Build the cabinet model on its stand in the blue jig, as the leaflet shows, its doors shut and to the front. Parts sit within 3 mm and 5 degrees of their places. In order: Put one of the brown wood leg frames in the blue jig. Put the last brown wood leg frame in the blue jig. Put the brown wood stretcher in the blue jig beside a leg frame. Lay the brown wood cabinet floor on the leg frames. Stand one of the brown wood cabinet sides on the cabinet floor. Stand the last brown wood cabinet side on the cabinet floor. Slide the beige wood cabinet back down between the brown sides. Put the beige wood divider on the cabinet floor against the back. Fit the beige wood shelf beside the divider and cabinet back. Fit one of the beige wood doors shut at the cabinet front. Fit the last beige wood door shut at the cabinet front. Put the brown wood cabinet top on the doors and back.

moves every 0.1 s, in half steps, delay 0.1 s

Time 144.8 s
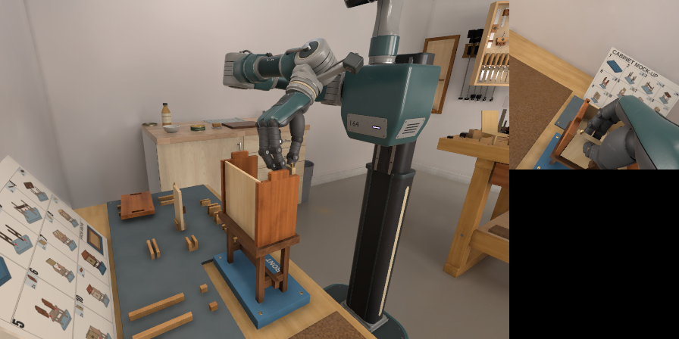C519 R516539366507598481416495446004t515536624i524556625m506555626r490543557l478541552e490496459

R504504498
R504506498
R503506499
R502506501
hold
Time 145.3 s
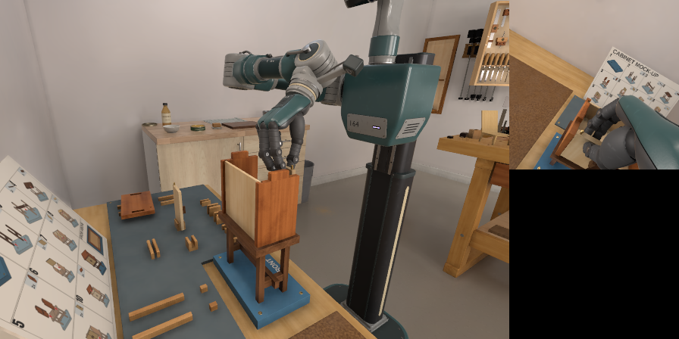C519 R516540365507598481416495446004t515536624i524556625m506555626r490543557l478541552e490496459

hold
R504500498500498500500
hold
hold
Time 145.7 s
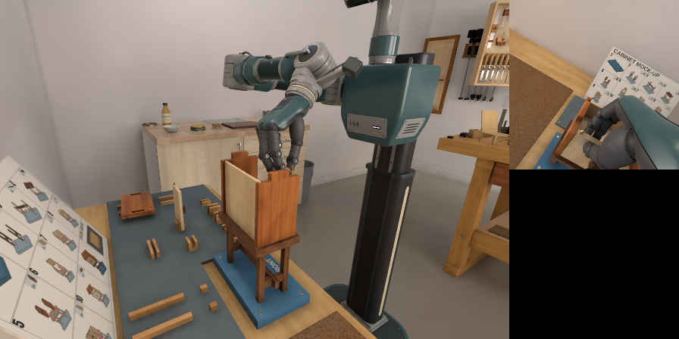C519 R516541365507598481416495445004t515536624i524556625m506555626r490543557l478541552e490497459

R503504502
R503510502
hold
hold
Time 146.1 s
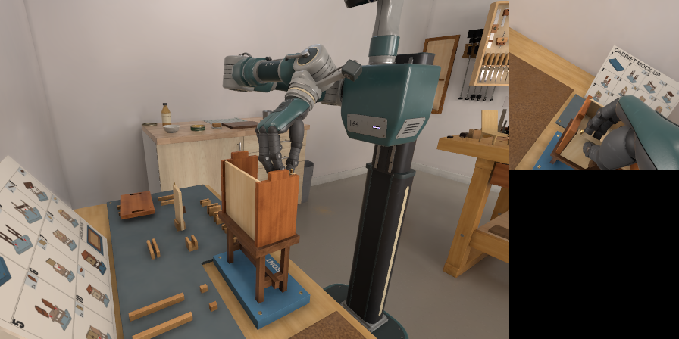C519 R516542366507598481416496445004t515536624i524555625m506555626r490543557l478541552e490497460

hold
Rt500504499i499498500m500498499
Rt501500500i500499500m500499500
Rt500499500i500501500m500501500
Rt500498500i500502500m500502500
Rt500498500i500503500m500503500
Rt500497500i500503500m500503500
Rt500496500i500505500m500507500r500500502l500499502
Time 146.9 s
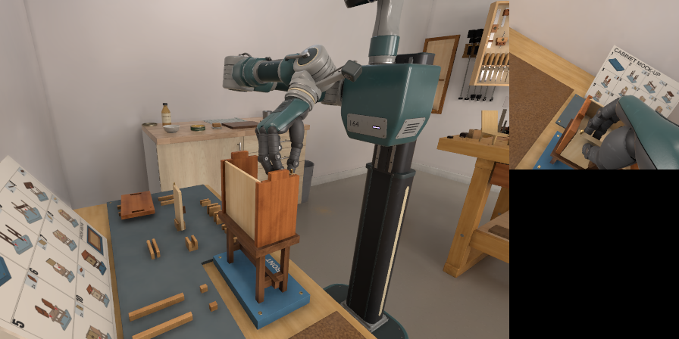C519 R516542366507598481416495445009t515534624i524558625m506557626r490543557l478541552e490498460

Rt500498500l500499504
Rt500499500i500503500r500497504l500499503
R503500499r500498504l501498503
Ri500501500m500500499r500499503l501499503
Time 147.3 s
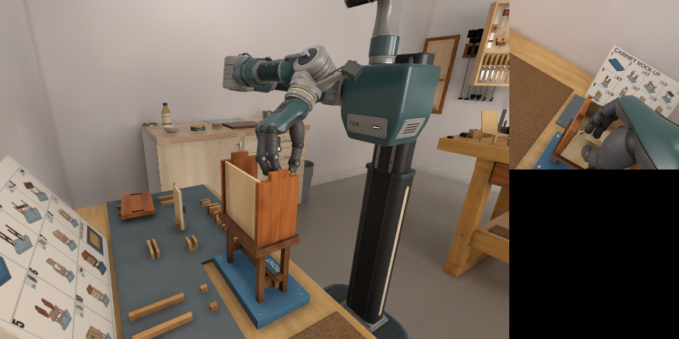C519 R516542366507598481416495445017t515531624i524562625m506564626r490542560l478540555e490498460

Rr500500502l501499503
Rr500500502
Rr500500502l500500502
Rr500500502
R503486499t500499500i500501500m500501500r500500502
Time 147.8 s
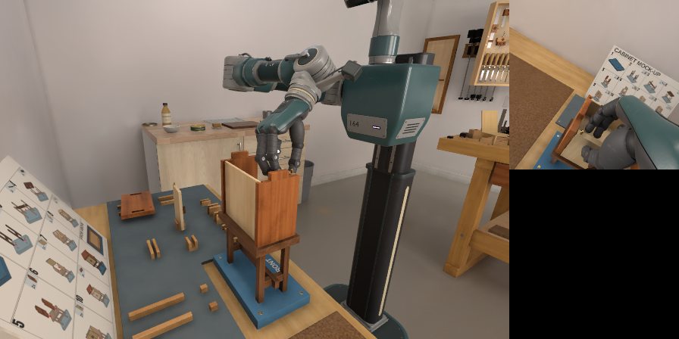C519 R516542366507598481416495445018t515531624i524563625m506564625r490540564l479538559e490498460

R503460499
R492440509498502503500
R475434527496502511500e496462533
R454444545494500522500e491462558
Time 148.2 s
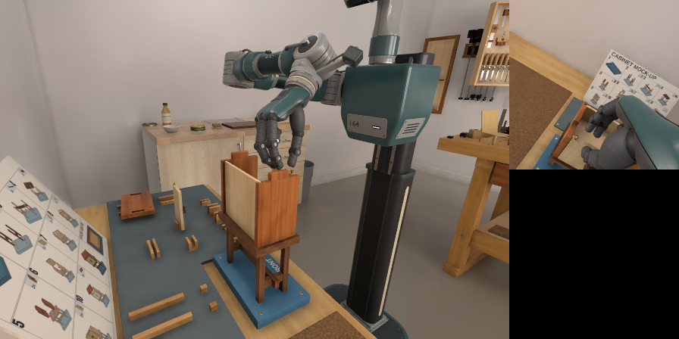C519 R515535366506598480416494446020t515530624i524564625m506564625r490540566l478539560e490494461

R440462557491500527500
R431484564491502527500
R426502565493504526500
R427514563497504521500e488516586
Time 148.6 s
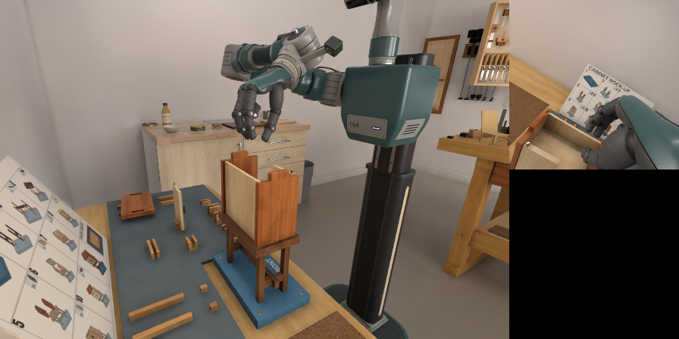C519 R501526378488596474418476448020t515530624i524564625m506564625r490540566l478539560e487490476

R428522562501502514500e493518585
R429526560503502507500e498524581
R427534559508504498500e502522574
R426538556512504491500e504520570
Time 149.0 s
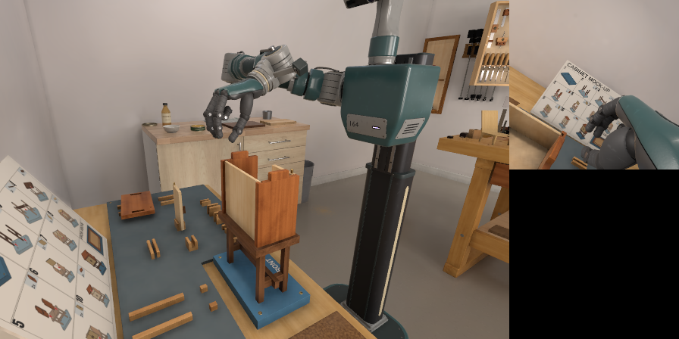C519 R484530392477594474420467449020t515530624i524564625m506564625r490540566l478539560e485494495

R430542554514502488500e507516558
R430546554515502486500
R431550552515502483500
R434554551515502483500
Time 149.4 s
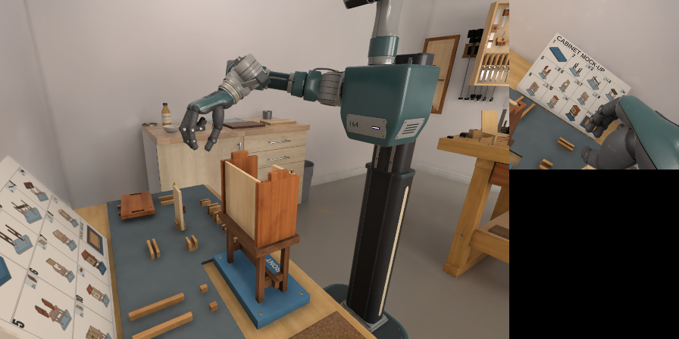C519 R468540404485598484417479448020t515530624i524564625m506564625r490540566l478539560e486497508

R436560548514502485500
R440562545512500488500
R446564542511500490500e504514516
R459556533507502492500
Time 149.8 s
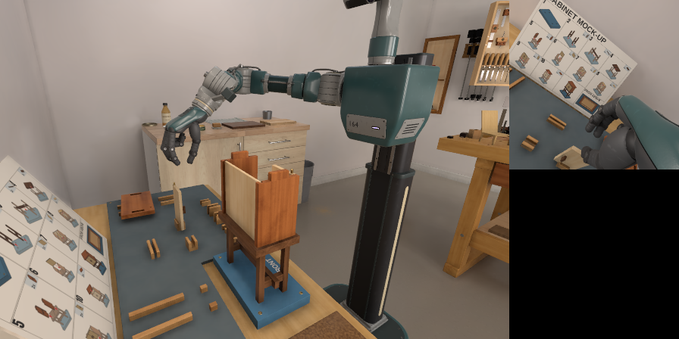C519 R453553416497600494415494447020t515530624i524564625m506564625r490540566l478539560e487503514

R476544521505500496500
R490530508503500499500
R499512502
R503500499
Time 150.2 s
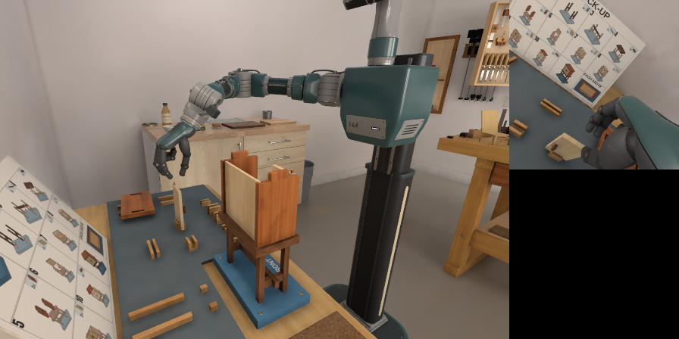C519 R447564421501600499415500448020t515530624i524564625m506564625r490540566l478539560e487505515

hold
hold
hold
R503516499
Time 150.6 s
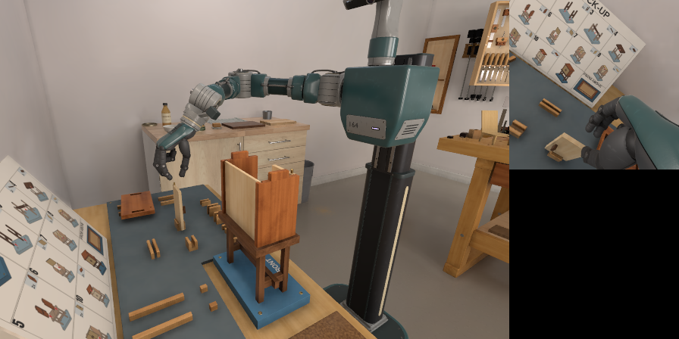C519 R447564421501600498415500448020t515530624i524564625m506564625r490540566l478539560e487505515

R503532499
R503536499
R503532499
R503532499
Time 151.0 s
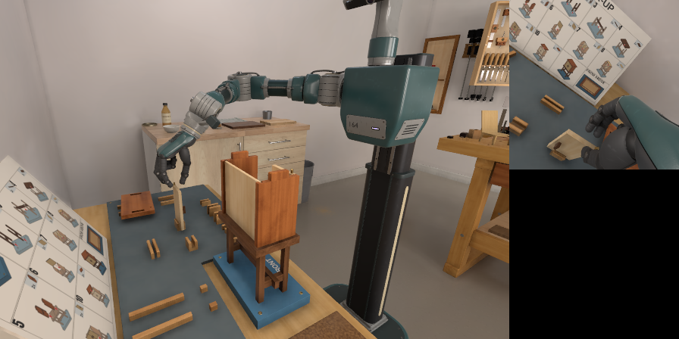C519 R446570421501600499415500448020t515530624i524564625m506564625r490540566l478539560e487508515

R503528499
R503516499
hold
hold
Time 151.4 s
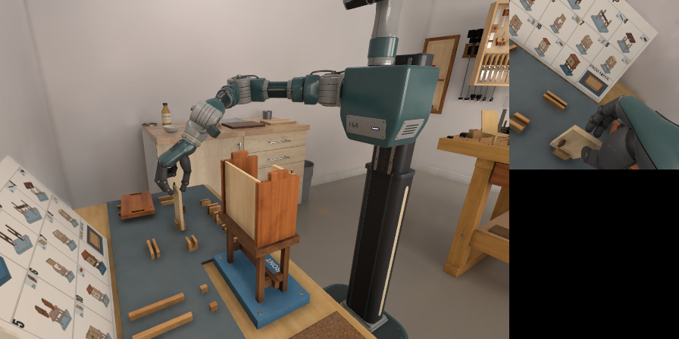C519 R446575421501600498415500448020t515530624i524564625m506564625r490540566l478539560e487510514

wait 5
Rt500505500i500495500m500496500
hold
Rt500505500i500495500m500496500
Rt500505500i500495500m500496500
Rt500505500i500495500m500496500
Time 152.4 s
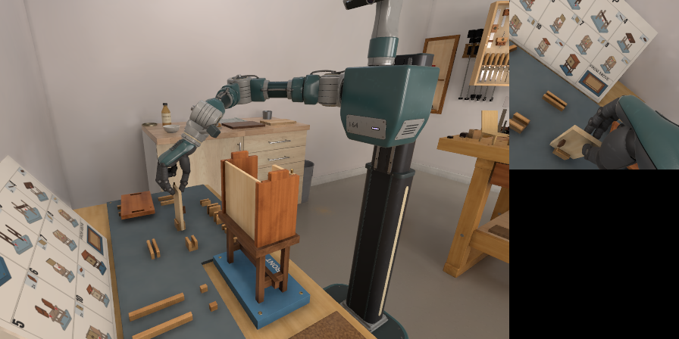C519 R446575421501600498415500448011t515534625i524559625m506561625r490540566l478539560e487510514

Rt500505500i500495500m500496500
Rt500500499i499499499m500495500
R503498499t500503499i499498499m500499500
Rt500508498i499496499m500499499r500500499l501501499
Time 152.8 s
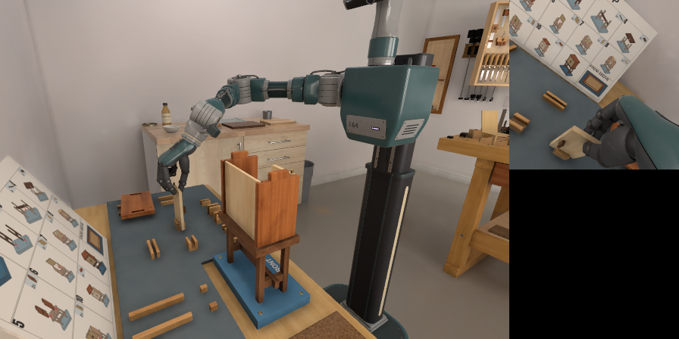C519 R446575421501600498415500448005t515536625i524556626m506557626r490540566l478539560e487510514

Rt501511497r500500497l501500497
R504484500m500498498
R504460500i499495498m500496498r500500497l501500497
R515436498t500508498i499494498r500500497l501500497e503472507
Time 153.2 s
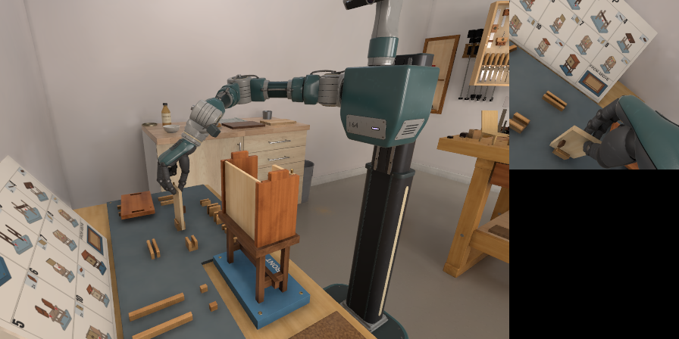C519 R447574421501600499415500448004t515538625i524557626m506558625r490540564l479539557e487510514

R538424495e503464507
R560424490r500500497l500500498
R577432485
R583440482
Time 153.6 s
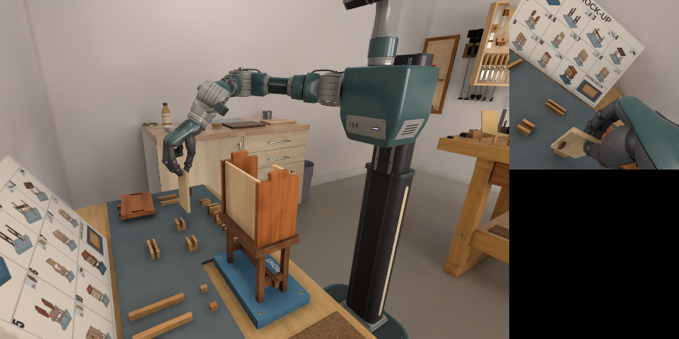C519 R454559420500600498415499448004t515537625i524555626m507557625r490540560l479539554e488503516

R585444479t501509497i499496498r500501498l500501499
R587446476
R590450470e495466466
R590452468r499501499l500501499
